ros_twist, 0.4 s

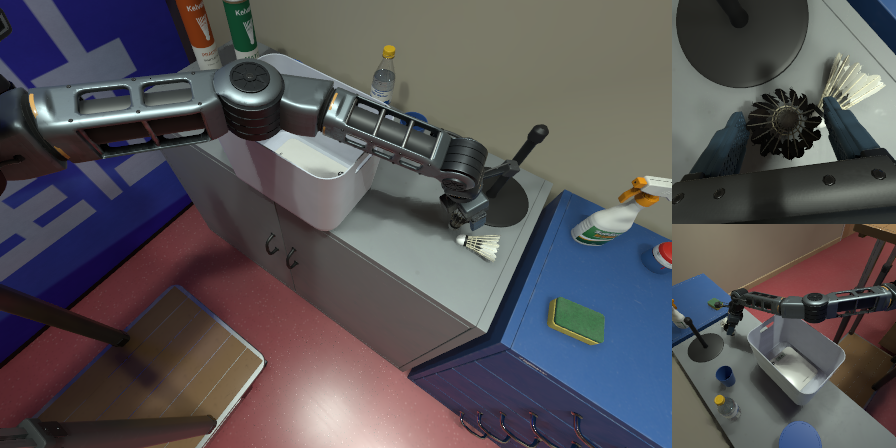R 875 -601 943, 39 -24 -89, -52 -85 0, 77. Camera 368 -573 1538, 43 27 -86, 58 -81 3

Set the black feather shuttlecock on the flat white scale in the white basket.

twist: {linear: {x: 0.003, y: -0.003, z: -0.012}, angular: {x: 0.00, y: 0.00, z: 0.00}}
gripper: {position: 0.077}
